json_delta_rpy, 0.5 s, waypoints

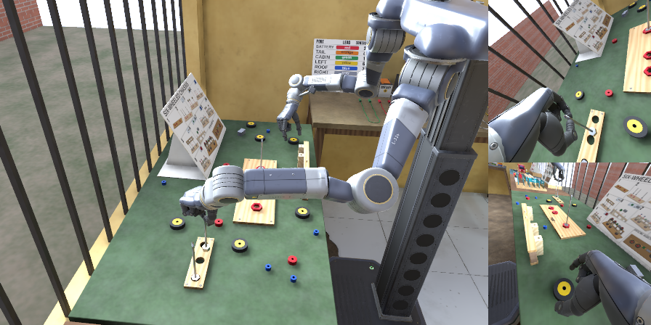R 344 -364 35, -28 31 -91, 70 71 3, 47, tips 15 4 125, 15 89 125, 6 44 74, -10 40 66, -22 39 60. L 596 340 137, 7 -6 -100, -71 70 -9, 0, tips 18 -36 106, 20 -51 108, 7 -45 63, -10 -41 57, -22 -41 51. Base. Camera 424 1051 776, 8 -84 -53, -99 -10 1

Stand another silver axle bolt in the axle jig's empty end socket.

{"right": {"position": {"x": -0.2, "y": -0.3, "z": 0.1}, "thumb": {"thumb_x": -0.1, "thumb_y": -0.1, "thumb_z": 0.0}, "index": {"index_x": 0.1, "index_y": -0.2, "index_z": 0.2}, "middle": {"middle_x": 0.0, "middle_y": 0.0, "middle_z": -0.1}, "ring": {"ring_x": 0.0, "ring_y": 0.1, "ring_z": 0.0}, "little": {"little_x": 0.2, "little_y": 0.0, "little_z": 0.1}}, "left": {"position": {"x": -53.1, "y": -91.7, "z": 6.2}, "rotation": {"roll": -0.1, "pitch": 0.0, "yaw": 0.0}, "thumb": {"thumb_x": 0.6, "thumb_y": -5.6, "thumb_z": -2.9}, "index": {"index_x": 0.6, "index_y": 4.3, "index_z": -3.2}, "middle": {"middle_x": 0.0, "middle_y": -0.1, "middle_z": 0.0}, "ring": {"ring_x": 0.0, "ring_y": -1.9, "ring_z": -0.9}, "little": {"little_x": 0.0, "little_y": -0.9, "little_z": 0.1}}, "base": {"forward": -0.1, "left": -0.1, "turn_left": 0.0}}
